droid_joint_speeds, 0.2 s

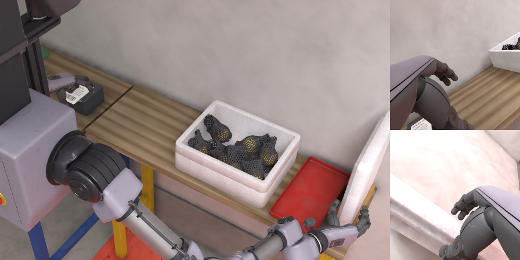R joints 1 47 72 99 17 40, 553 -671 177, 98 18 0, 18 -98 0, 60, tips 15 10 125, 24 85 126, 5 84 125, -14 84 122, -36 83 109. L joints -7 20 130 35 -58 3, 479 240 193, 34 -32 -88, -88 21 -42, 82, tips 15 2 124, 25 -95 126, 5 -95 125, -11 -40 66, -27 -38 59. Torso joints 519. Base. Camera -519 -776 1376, 63 36 -69, 53 -85 3

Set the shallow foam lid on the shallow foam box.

[0.04, -0.02, -0.02, 0.02, -0.02, -0.05, 0.43, 0.000, -0.001, 0.000, 0.002, 0.001, 0.000, 0.000, -0.015, 0.000, 0.001, -0.006, 0.000, 0.001, -0.011, -0.003, 0.00, 0.00, 0.00, 0.00, 0.00, 0.00, 0.15, 0.000, 0.000, 0.000, 0.000, 0.000, 0.000, 0.000, 0.000, 0.000, 0.000, 0.000, 0.000, 0.000, 0.000, 0.000, 0.000, 0.000, 0.000, 0.00]
